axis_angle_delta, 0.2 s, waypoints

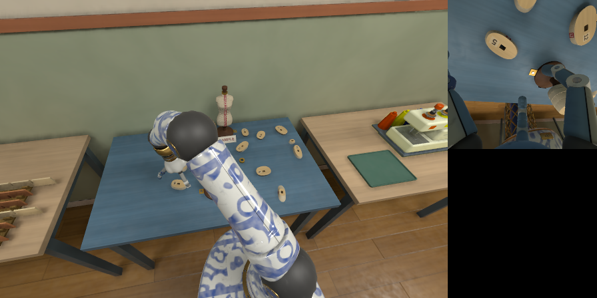R 484 240 97, -5 -19 -98, -18 -96 20, 118, tips 0 -111 127, 40 22 147, -39 22 146. Base. Camera 17 139 802, 65 -10 -76, -15 -99 0

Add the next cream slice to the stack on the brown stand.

position: 1.9 3.7 -2.4; rotation: 0.79 -0.23 -0.58 9.5; gripper: 11.8; thumb: 0.0 0.0 0.0; index: 0.0 0.0 0.0; middle: 0.0 0.0 0.0
base: 0.0 0.0 0.0
